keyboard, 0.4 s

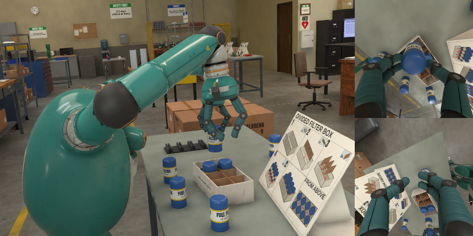R 109 256 892, 12 99 -4, -98 13 17, 17, tips 0 -18 145, 12 16 146, -12 16 146. L 118 365 1359, -1 100 -1, 90 0 -44, 46, tips 0 33 145, 12 -30 147, -12 -31 146. Base. Camera 576, -2 23 97, 100 7 0

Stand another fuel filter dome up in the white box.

L> d8 f3 s8 x15
